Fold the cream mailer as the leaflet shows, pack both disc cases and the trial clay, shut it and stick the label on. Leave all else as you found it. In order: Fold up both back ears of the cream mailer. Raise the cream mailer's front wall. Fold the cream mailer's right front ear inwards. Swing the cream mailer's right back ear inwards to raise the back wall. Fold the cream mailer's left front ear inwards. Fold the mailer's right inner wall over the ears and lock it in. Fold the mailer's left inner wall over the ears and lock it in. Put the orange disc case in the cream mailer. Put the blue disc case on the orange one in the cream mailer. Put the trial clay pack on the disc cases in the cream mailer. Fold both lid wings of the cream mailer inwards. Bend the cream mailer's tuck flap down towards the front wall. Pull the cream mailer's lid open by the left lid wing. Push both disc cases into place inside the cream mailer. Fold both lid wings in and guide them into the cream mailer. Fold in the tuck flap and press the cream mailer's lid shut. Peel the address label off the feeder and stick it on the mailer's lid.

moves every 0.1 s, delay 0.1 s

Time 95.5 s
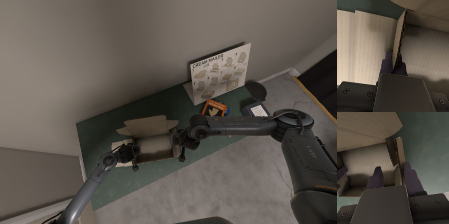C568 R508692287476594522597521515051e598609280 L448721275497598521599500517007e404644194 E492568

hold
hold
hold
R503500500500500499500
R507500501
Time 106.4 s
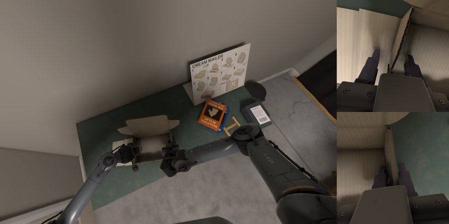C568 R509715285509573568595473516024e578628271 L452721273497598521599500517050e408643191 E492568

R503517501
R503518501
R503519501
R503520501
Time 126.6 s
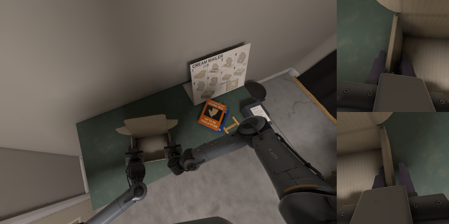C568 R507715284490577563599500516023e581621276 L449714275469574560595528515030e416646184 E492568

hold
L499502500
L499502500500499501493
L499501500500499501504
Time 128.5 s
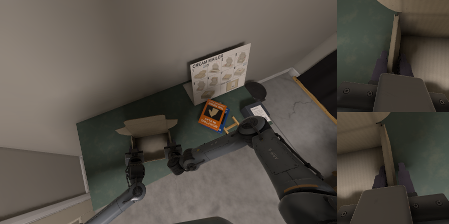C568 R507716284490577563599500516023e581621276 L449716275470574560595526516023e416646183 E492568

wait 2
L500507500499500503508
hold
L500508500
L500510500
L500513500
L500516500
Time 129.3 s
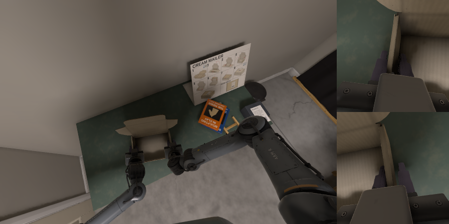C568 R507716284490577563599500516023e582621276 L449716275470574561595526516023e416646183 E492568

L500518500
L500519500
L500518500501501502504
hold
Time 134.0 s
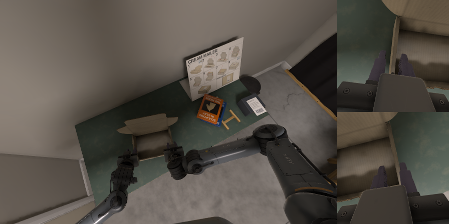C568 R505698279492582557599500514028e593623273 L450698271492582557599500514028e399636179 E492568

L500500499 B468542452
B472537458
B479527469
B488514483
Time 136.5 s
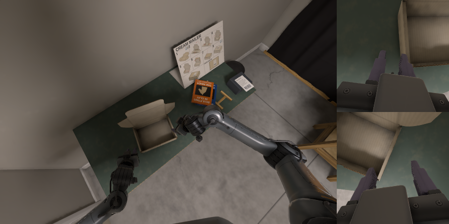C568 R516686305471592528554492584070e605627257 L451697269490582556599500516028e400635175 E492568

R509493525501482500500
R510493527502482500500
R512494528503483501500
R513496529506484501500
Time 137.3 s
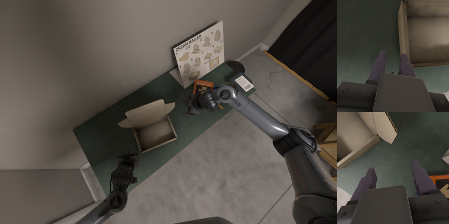C568 R526681329459588523507478597070e610617265 L451697269491582556599500516028e400635175 E492568

R512508519518499498500
R510509515518502497500
R509509513518504496500
R508510510518505495500
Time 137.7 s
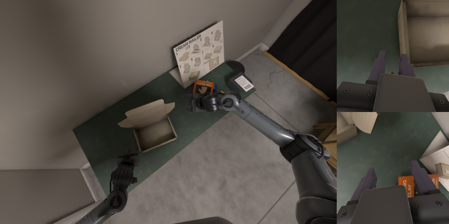C568 R531685339462580547504451587070e616619257 L451697269491582556599500516028e400635175 E492568

R508510509517507495500
R508510507516508495500
R508510505516508495500
R508511504516509494500
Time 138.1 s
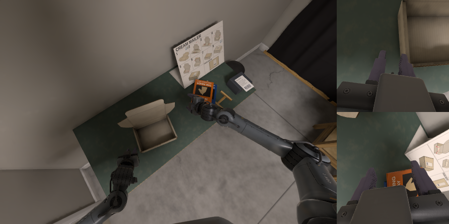C568 R534689343472569566506432573070e616622253 L451697269491582556599500516028e400635175 E492568

R507511503516510494500
R506511503515511494500
R507511502514511494500
R507510501514511494500
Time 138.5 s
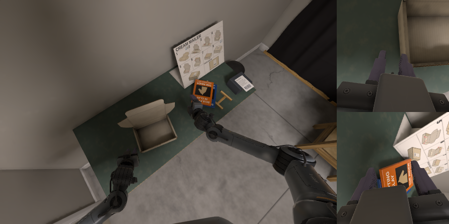C568 R538694345488554583508417555070e610628251 L451697269490582556599500516028e400635175 E492568

R507510500514512494500
R506511500514513494500
R506510500513513494500
R505508500511511495500
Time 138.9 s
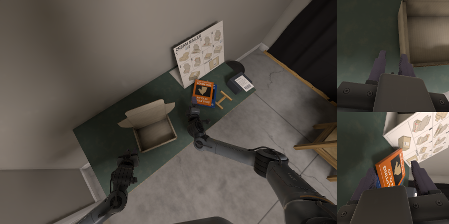C568 R541698346508535593507407535070e594637250 L451697269490582556599500516028e400635175 E492568

R504507499508509497500
R502504499504505498500
hold
hold
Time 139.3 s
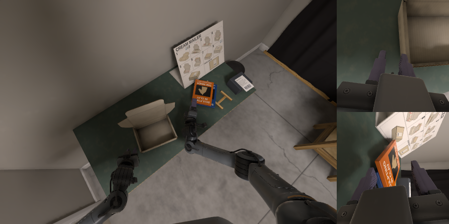C568 R543701345521523595505403522070e580641249 L451697269490582556599500516028e400635175 E492568

hold
hold
hold
R501504504
R503508509
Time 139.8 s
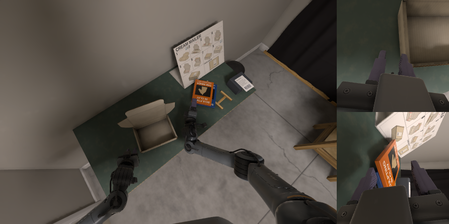C568 R543701346521523595505403523070e579641249 L451697269491582556599500516028e400635175 E492568

R504510513
R504511515
R503508515
R503505514
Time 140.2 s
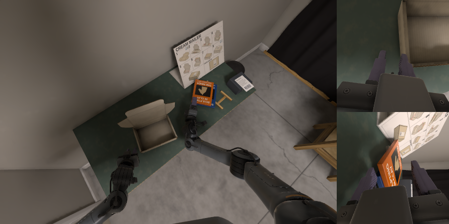C568 R545706352521523595505403522070e574641251 L451697269490582556599500516028e400635175 E492568

R503502514
R503501513500500500500
R502500511
R502500508
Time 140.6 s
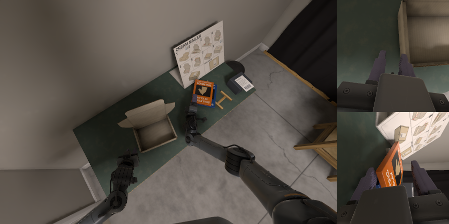C568 R546706357521523595505403522070e571640253 L451697269490582556599500516028e400635175 E492568

R501500504
hold
hold
R500500500500500500460
R500500500500500500460
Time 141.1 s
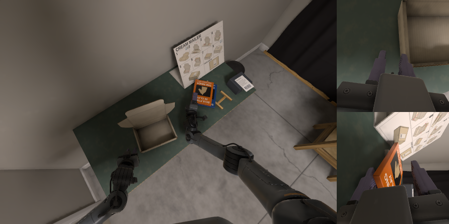C568 R547706359521523595505403522070e570640254 L451697269491582556599500516028e400635175 E492568

R500500500500500500460
hold
R500500500500500500460
R500500500500500500460
R500500500500500500461
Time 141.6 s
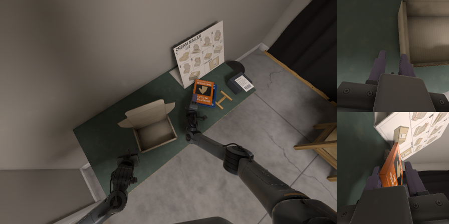C568 R547706359521523595505403522032e569640254 L451697269491582556599500516028e400635175 E492568

hold
hold
hold
R500499500
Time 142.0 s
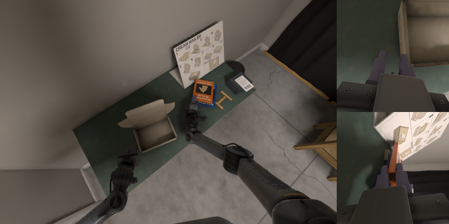C568 R547706359521522595505403522015e569640254 L451697269491582556599500516028e400635175 E492568

R500493499
R500485499e522496504
R500478500e527494506
R500473501e526493505
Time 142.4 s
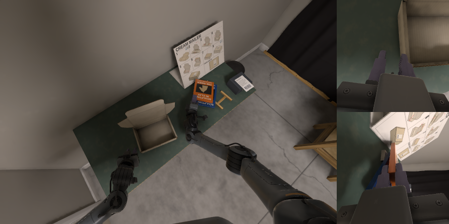C568 R547702359521523595505403522013e577638255 L451697269491582556599500516028e400635175 E492568

R500474501
R500479500
R500488500
hold
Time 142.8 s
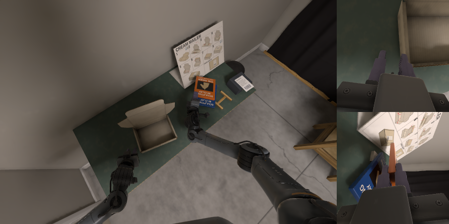C568 R546692359521523595505403523013e584636256 L451697269491582556599500516028e400635175 E492568

hold
hold
R500497499501495500500
R499493498501489500500
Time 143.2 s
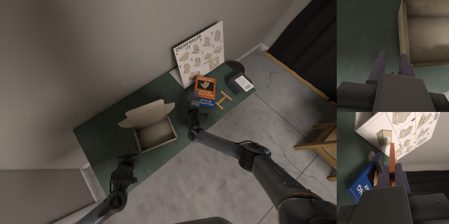C568 R546691359520523595505403522013e584636256 L451697269490582556599500516028e400635175 E492568

R500490496501485499500
R498488495501482499500
R497488494501481500500
R498488494501481500500
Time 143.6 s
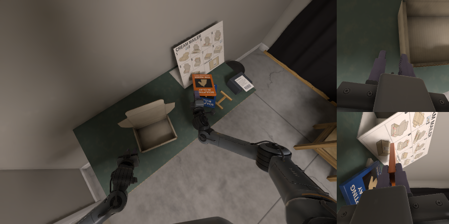C568 R546686357494522597498402522013e603630255 L451697269491582556599500516028e400635175 E492568

R498488493501481500500
R498487493501481500500
R498487493501481500500e527476503
R498487493502481500500e523476504
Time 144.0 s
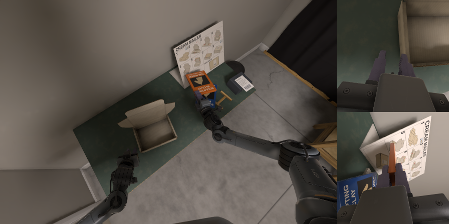C568 R545681353466521592492402519013e616620255 L451697269491582556599500516028e400635175 E492568

R499485491502481500500
R500482489502481500500
R501475485503482500500
R502469482504482501500
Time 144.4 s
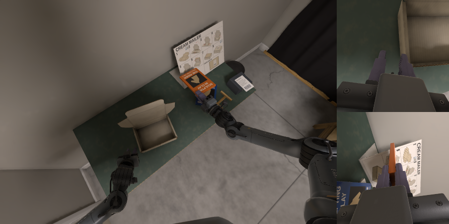C568 R544673348441518579488402513013e626610255 L451697269491582556599500516028e400635175 E492568

R504466480504482502500
R504466479505481501500
R504465478505481501500
R504465478505482501500
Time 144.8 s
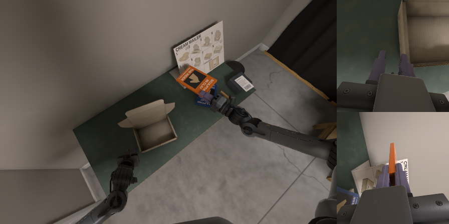C568 R546660340423513563487401505013e634600252 L451697269491582556599500516028e400635175 E492568

R505467478506482500500
R504468478506482500500
R504469478506482500500
R504471478506482500500
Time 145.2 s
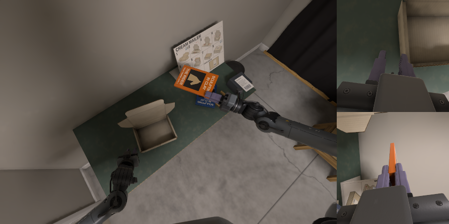C568 R548645329409509540487401494013e640590249 L451697269491582556599500516028e400635175 E492568

R504472478506482499500
R505474479506482499500
R505476479505481498500
R504479479505481498500
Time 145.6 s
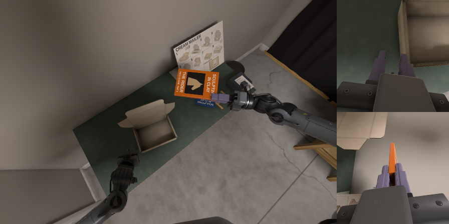C568 R550634319401509514489402482013e644582246 L451697269491582556599500516028e400635175 E492568

R504482479506482498500
R503487479505482497500
R502494479504482495500
R501503480503483495500
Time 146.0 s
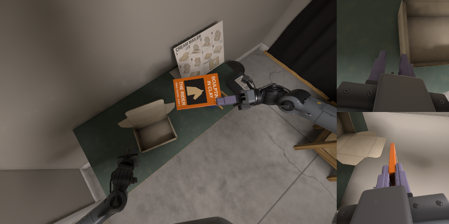C568 R552627309402513488490404473013e644577246 L451697269491582556599500516028e400635175 E492568

R499518482501485494500e490494523
R497532486499487492500
R494544492497491492500
R492552496495495492500
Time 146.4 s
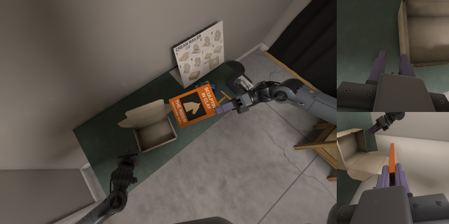C568 R551640302409524466486405472013e638575259 L451697269490582556599500516028e400635175 E492568

R491555499494499492500
R491555502494501492500
R491555504494502493500
R491553505495502494500
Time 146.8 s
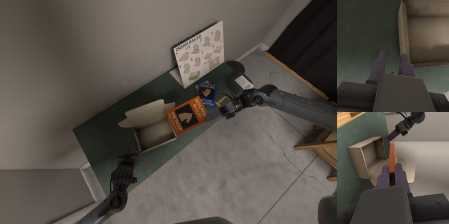C568 R547664302412531463475405481013e628585269 L451697269490582556599500516028e400635175 E492568

R493546504495502494500
R494536503496502495500
R497519502
R499505501
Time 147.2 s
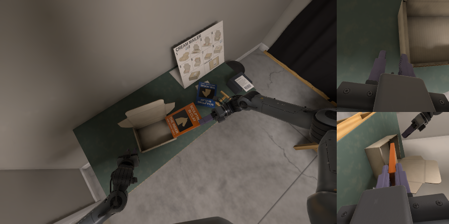C568 R545679304414534463468406487013e620593273 L451697269490582556599500516028e400635175 E492568

hold
hold
R500500500
hold
R494500498500500500500
